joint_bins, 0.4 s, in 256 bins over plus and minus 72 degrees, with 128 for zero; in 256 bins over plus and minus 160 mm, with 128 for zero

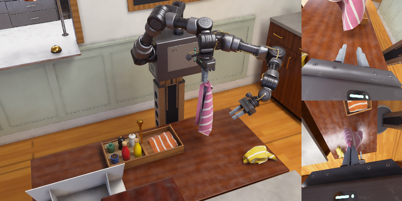R joints 146 -4 -133 77 -59 64 76, 533 -65 447, 1 0 -100, -100 0 -1, 2. L joints 82 47 -98 97 -34 35 50, 515 145 144, -13 -84 -52, -98 17 -3, 32. Torso joints 765. Base. Camera 1726 -731 1272, -78 25 -57, 33 94 -4

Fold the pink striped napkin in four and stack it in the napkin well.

131 127 124 131 137 130 106 9 119 130 133 127 138 132 130 73 128 128 128 128
